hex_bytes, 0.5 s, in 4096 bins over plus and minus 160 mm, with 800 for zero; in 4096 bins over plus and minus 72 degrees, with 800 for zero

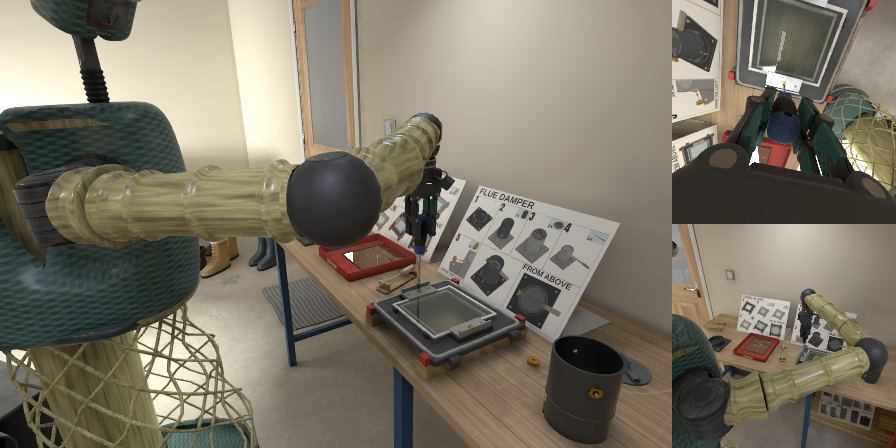R 191 329 879, 0 100 1, -92 0 -38, 31. Base. Camera 568, -2 33 94, 100 6 0

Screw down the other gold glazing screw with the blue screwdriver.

7FC7EA8037F47FD1D5CE1800800800
